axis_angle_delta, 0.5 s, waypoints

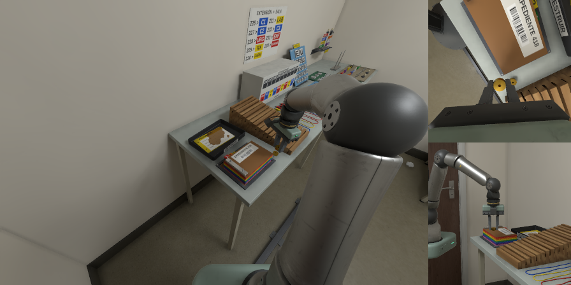R 521 -132 108, 0 0 -100, 94 34 0, 25. Base. Head 0 42. Camera 16 150 588, 74 0 -67, 0 -100 0

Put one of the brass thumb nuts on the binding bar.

position: -6.8 11.8 2.0; rotation: -0.01 0.00 1.00 33.8; gripper: 0.0
base: 0.0 0.0 0.0
